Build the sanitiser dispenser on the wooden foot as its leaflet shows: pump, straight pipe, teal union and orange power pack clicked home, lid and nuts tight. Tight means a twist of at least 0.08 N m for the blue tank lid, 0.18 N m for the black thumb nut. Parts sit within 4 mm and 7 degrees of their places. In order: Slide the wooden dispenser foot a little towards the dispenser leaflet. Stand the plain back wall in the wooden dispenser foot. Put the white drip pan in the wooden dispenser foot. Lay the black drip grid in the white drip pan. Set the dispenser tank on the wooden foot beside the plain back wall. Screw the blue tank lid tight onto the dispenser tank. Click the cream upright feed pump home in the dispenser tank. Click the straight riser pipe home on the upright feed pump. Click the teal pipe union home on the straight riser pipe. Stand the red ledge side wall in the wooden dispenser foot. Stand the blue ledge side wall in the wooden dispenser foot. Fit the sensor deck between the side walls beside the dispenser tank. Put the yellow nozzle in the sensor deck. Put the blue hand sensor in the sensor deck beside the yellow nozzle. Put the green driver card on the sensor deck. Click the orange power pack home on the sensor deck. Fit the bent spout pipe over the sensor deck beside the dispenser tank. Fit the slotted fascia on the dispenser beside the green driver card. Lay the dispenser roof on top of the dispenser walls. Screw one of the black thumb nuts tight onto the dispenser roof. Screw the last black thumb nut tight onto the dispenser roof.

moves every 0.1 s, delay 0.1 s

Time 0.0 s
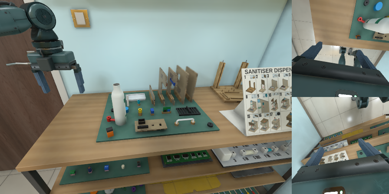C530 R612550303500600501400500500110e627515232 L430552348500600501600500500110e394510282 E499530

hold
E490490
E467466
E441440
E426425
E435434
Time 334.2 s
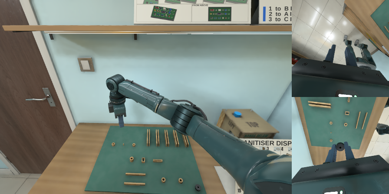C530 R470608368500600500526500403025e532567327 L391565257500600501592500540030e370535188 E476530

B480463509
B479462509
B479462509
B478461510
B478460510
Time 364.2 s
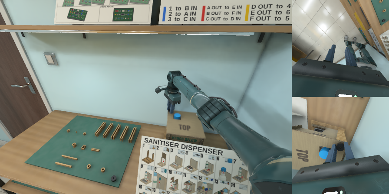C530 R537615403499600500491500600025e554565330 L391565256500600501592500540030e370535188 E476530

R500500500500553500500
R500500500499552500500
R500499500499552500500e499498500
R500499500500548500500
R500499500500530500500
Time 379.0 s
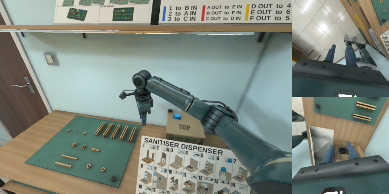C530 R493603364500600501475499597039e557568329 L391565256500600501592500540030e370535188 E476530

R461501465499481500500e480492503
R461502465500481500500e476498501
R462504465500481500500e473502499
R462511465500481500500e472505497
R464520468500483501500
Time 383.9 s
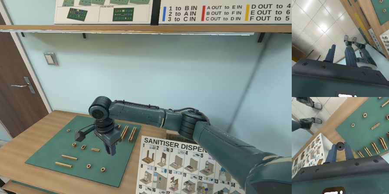C530 R465609334500600501423499563024e539567329 L391565256500600501592500540030e370535188 E476530

R531474503499484500500e532474509
R538484509499482500500e537484505
R541490515500482500500
R543493520500482499500
R543494523500482499500
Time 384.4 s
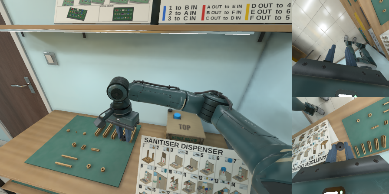C530 R484597339499600501407499537024e559558331 L391565256500600501592500540030e370535188 E476530

R545495526500482500500
R545496527500482500500
R545495528500482500500
R544496529500483499500
R543496529500483499500
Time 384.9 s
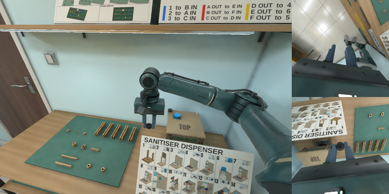C530 R508595353499600501400499504024e579556326 L391565256500600501592500540030e370535188 E476530

R543496529500483500500e524492490
R544496530500483500500e522491490
R544496530500483500500
R544496529500483500500
R544496529501483500500
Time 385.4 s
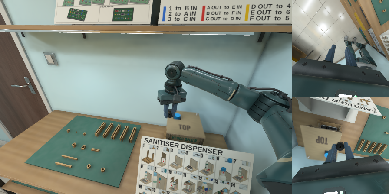C530 R532593368499600500404499473024e590553320 L391565256500600501592500540030e370535188 E476530

R543496529501483499500
R543496529501482499500
R543496529500482500500
R544497529500483500500
R544500529501483499500
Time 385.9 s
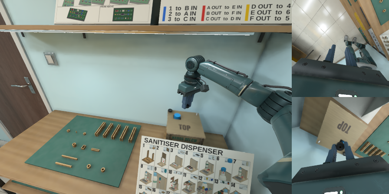C530 R556591384498600500417499444024e592551319 L391565256500600501592500540030e370535188 E476530

R541507528501484499500
R533521523501487500500
R524533517501490500500
R513530509501494499500e496506503
R504520504
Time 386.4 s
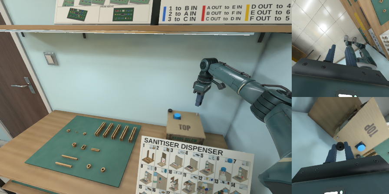C530 R574601395498600501433499426024e588553321 L391565256500600501592500540030e370535188 E476530

R500511501
R499507500
hold
R500501500
hold
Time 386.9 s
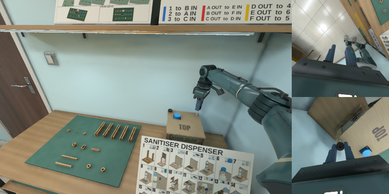C530 R575605396499600501433500426024e588554321 L391565256500600501592500540030e370535188 E476530

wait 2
R500501500
R500504500
R500506500499499500500
R499506500
R500506500
R500506500
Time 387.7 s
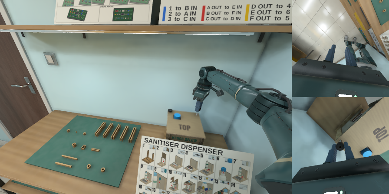C530 R575607396499600500434500425024e587555322 L391565256500600501592500540030e370535188 E476530

R500505499
R499505500
R500505500
R500506500
R500506500
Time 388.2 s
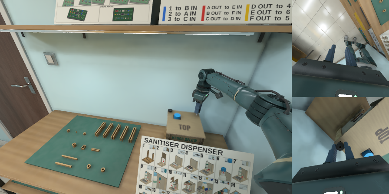C530 R575611396499600500434500425024e587556322 L391565256500600501592500540030e370535188 E476530

R500506500
R500505500
R500505500
R500507500
R500506500
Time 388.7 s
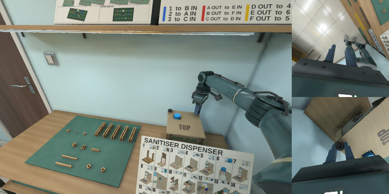C530 R575614396499600501434500425024e587557322 L391565256500600501592500540030e370535188 E476530

R500504499
hold
R500500500
hold
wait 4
R500501499500507500500
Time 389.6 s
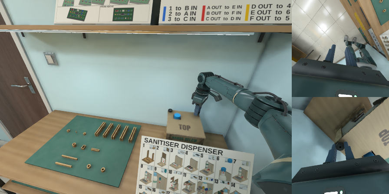C530 R575614396499600500434500425024e587557322 L391565256500600501592500540030e370535188 E476530

R500502499500517500500
R500502499500533500500
R500502499499546500500
R500502499499552500500
R499502499499554500500
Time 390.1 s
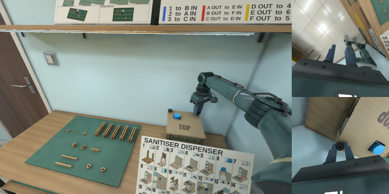C530 R575614396499600501402499480024e587558322 L391565256499600501592500540030e370535188 E476530

R499502499499553500500
R499502499499553500500e500499499
R499501499499553501500
R498501499499554501500
R498501499499553500500
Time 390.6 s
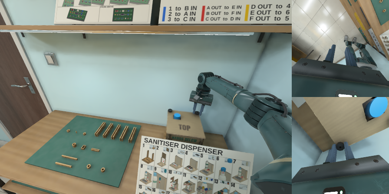C530 R575614396499600501422499563024e587558321 L391565256499600501592500540030e370535188 E476530

R498501499499553501500
R497501499499554501500
R497501500499554500500e499499499
R497501500500554501500
R497501500500554501500
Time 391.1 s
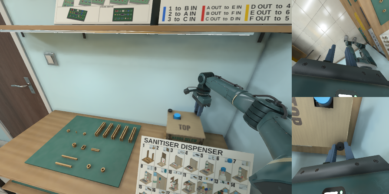C530 R575614396499600501520499598024e587559321 L391565256499600501592500540030e370535188 E476530

R497501501499553500500
R497501501499549501500
R497501501500531501500
R497501500500512501500
hold
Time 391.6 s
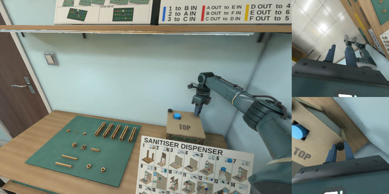C530 R575614396500600501577500564024e587560321 L391565256499600501592500540030e370535188 E476530

hold
R500500500500500500500
hold
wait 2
R498501500499477501510
R497501501499455501508
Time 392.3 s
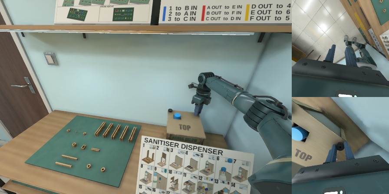C530 R575614396499600501568500574028e586560321 L391565256499600501592500540030e370535188 E476530

R498501501500447500500
R500500500500446500500
R501500499500445500500
R500500500500445500500
R500500500500446500500e501496500
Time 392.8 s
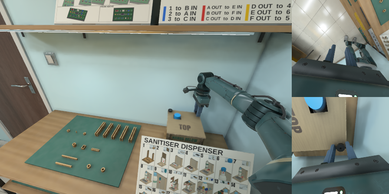C530 R575614396499600500475500597032e586560322 L391565256500600501592500540030e370535188 E476530

R500500500500445500500
R501500500500445500500
R501500500500446500500
R500500500500445500500
R500500500500446499500
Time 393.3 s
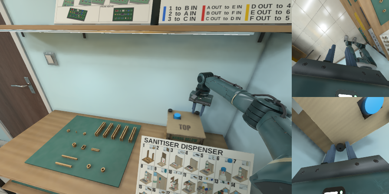C530 R575614396500600500404500529032e586559322 L391565256500600501592500540030e370535188 E476530

R500500500500445499500e502495499
R500500500500445500500
R500500500500446500500
R500500500500446500500
R500500501500446500500
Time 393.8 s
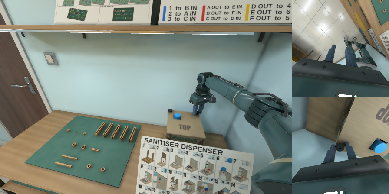C530 R575614396500600501418501442032e587558321 L391565256500600501592500540030e370535188 E476530

R500500500500446500500
R499500500500445500500
R500500500500446500500
R500500500500445500500e501496500
R500500500500446500500
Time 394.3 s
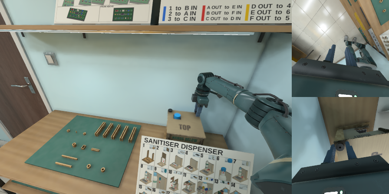C530 R575614396499600501515501401032e587558321 L391565256500600501592500540030e370535188 E476530

R500500501500445500500
R500500500500450500500
R500500500500469500500
R500500500500489500500
hold
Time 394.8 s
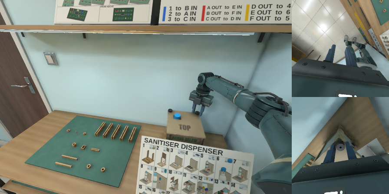C530 R575614396499600501575501433032e587557321 L391565256500600501592500540030e370535188 E476530

R500500500501500500468
hold
hold
hold
R499500500500504500500
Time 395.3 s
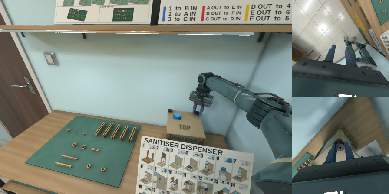C530 R575614396499600502575502434025e588557321 L391565256500600501592500540030e370535188 E476530

R499500500500522500500
R499500500500543500500
R500500500500553500500
R500500500500554501500e500499501
R500500500500555501500
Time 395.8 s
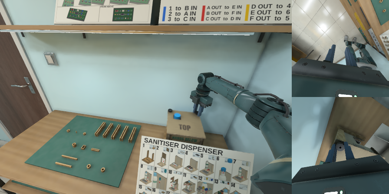C530 R575614396500600502512502401025e587558321 L391565256500600501592500540030e370535188 E476530

R500500500500555500500
R500500500500554500500
R500500499500554501500
R500500499500554501500e500500501
R499500499500555500500
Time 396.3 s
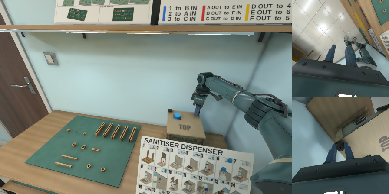C530 R575614396500600501422501437025e587558321 L391565256499600501592500540030e370535188 E476530

R499500499500555500500
R499500499500555501500
R499500499500554501500e501498499
R499500499500554501500
R498500499500554501500
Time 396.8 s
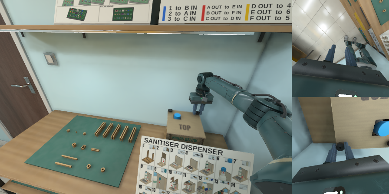C530 R575614396501600500403500524025e586558322 L391565256499600501592500540030e370535188 E476530

R498500499500554501500
R498500499500554501500
R498500499500554501500
R498500499501554501500
R497500499501554501500
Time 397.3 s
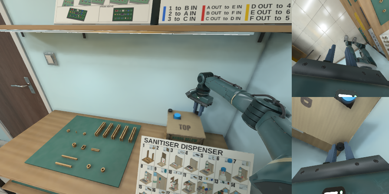C530 R575614396500600500469500595025e586560322 L391565256499600501592500540030e370535188 E476530

R497500500500554501500e501498499
R497500500500554501500
R497499500501554500500
R497499500501550500500
R498500500501532501500
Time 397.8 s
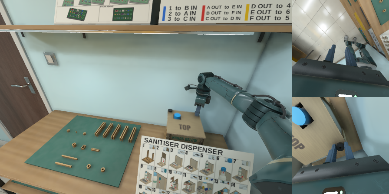C530 R575614396500600500570500572025e586560321 L391565256499600501592500540030e370535188 E476530

hold
R498499500500502500500
R498499500500500500500
hold
R499500500500495500510
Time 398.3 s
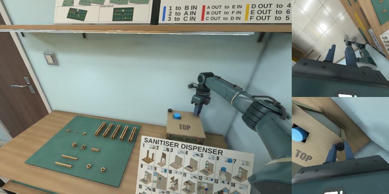C530 R575614396499600500577500564025e586560321 L391565256499600501592500540030e370535188 E476530

R498500500500477500507
R499499500500457500500
R500500499500448500500
R501500499500447501500
R501500500500446501500e501495500
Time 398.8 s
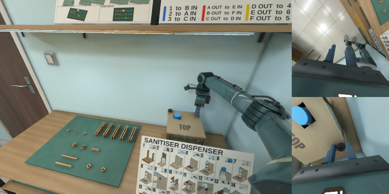C530 R574614396499600500525500597032e586560321 L391565256500600501592500540030e370535188 E476530

R500500500501446500500
R500500500501447500500
R500500500500446500500
R500500501500446500500
R500500500500446500500
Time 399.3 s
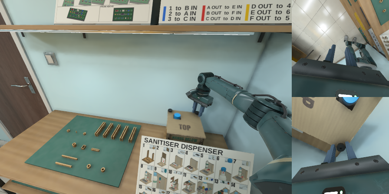C530 R574614396499600500425499566032e586559322 L391565256500600501592500540030e370535188 E476530

R500500500500446500500
R500500500500447500500
R500500500500447500500e501495500
R500500500500446500500
R501499500500447501500
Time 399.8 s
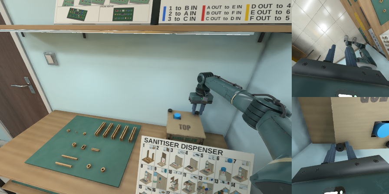C530 R574614396500600500402500482032e586558322 L391565256500600501592500540030e370535188 E476530

R500500500500446501500
R500501500501446500500
R500500500501446500500
R501500500500446500500
R500500500500447500500
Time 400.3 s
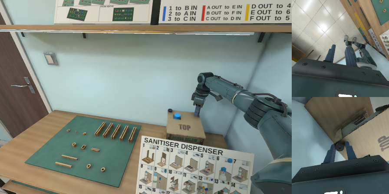C530 R575614396499600500462500407032e586558322 L391565256500600501592500540030e370535188 E476530

R499500500500447500500
R500500500500446500500e501496499
R500500500501446500500
R501499500501451500500
R500500500500468500500
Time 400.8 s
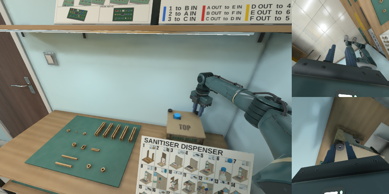C530 R575614396500600501557501418032e587557321 L391565256500600501592500540030e370535188 E476530

hold
hold
R500500500500500500468
hold
hold
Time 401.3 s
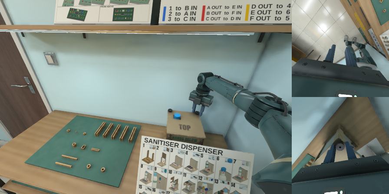C530 R575614396500600500572501430026e587557322 L391565256500600501592500540030e370535188 E476530

hold
R500500500500504500500
R500500500500523500500
R500500500500542500500
R500500500500551500500
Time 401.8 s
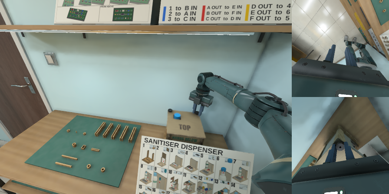C530 R575614396500600501554501416025e587558321 L391565256500600501592500540030e370535188 E476530

R500500500500553500500e500498501
R500500499500554500500
R501500499499555500500
R500500499499555500500
R500500499500554500500
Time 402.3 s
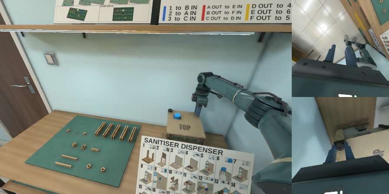C530 R575614396500600500449500414025e586558322 L391565256500600501592500540030e370535188 E476530

R500500499499553500500
R500500499499554500500
R499500499499555500500e499499500
R499500498499554500500
R499500498499553500500
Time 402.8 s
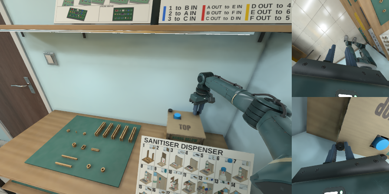C530 R575614396500600500400500496025e586558322 L391565256499600501592500540030e370535188 E476530

R498500499499554501500
R498500499499555501500
R497500499499554501500
R497500499499554501500e500498500
R497500499500553501500
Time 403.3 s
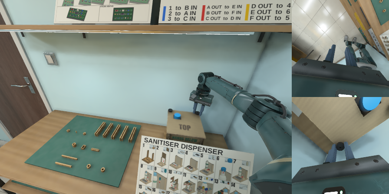C530 R575614396499600500435499576025e586559321 L391565256499600501592500540030e370535188 E476530

R497500499500553501500
R496500500499554501500
R496500500500554501500
R496500500500554501500
R497500500500553501500
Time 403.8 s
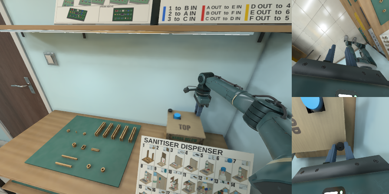C530 R575614396499600501528500596025e586560321 L391565256499600501592500540030e370535188 E476530

R497499500500550500500e499500501
R497499500500531500500
R497500501500512501500
R498500501500502501500
hold
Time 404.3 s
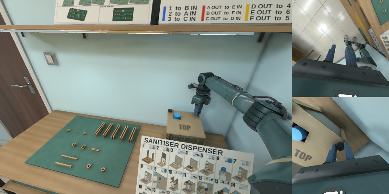C530 R575615396499600501577500564025e586560321 L391565256499600501592500540030e370535188 E476530

R497499501500496501510
R497499501500477500507
R499500500500457500500
R500500499500447500500
R501500500500445500500
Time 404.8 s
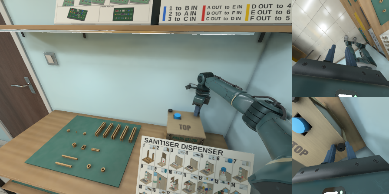C530 R575614396499600501544500590032e586560321 L391565256500600501592500540030e370535188 E476530

R500500500500446500500e500495502
R500500500500445500500
R501500500500446500500
R500500500500446500500
R500500500500446500500
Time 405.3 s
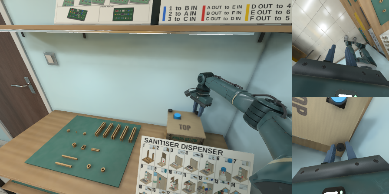C530 R575614396499600500439499579032e586559322 L391565256500600501592500540030e370535188 E476530

R500500500500445500500
R500500500500446500500
R500500500501446500500e503495500
R500500500501446500500
R501500500500445499500
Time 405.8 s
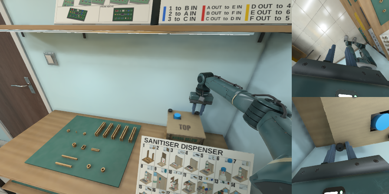C530 R575614396499600501400499500032e587558321 L391565256500600501592500540030e370535188 E476530

R499500500500445499500
R499500500500446500500
R500500500500446500500
R501500500500446500500
R500500500500446500500
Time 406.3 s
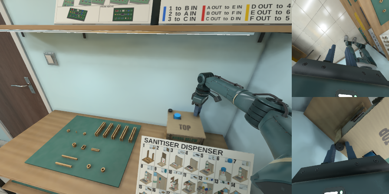C530 R575614396500600501448501415032e587558321 L391565256500600501592500540030e370535188 E476530

R500500500500446500500
R499500500501446500500e502496501
R500500500501446500500
R500500500500445500500
R500500500500450500500
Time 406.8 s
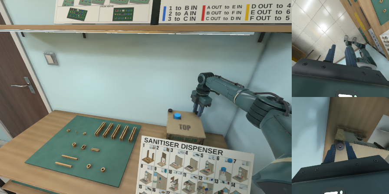C530 R575614396499600501553502416032e587557321 L391565256500600501592500540030e370535188 E476530

R500500501500468500500
hold
R500500500
R500500500501500500468
hold
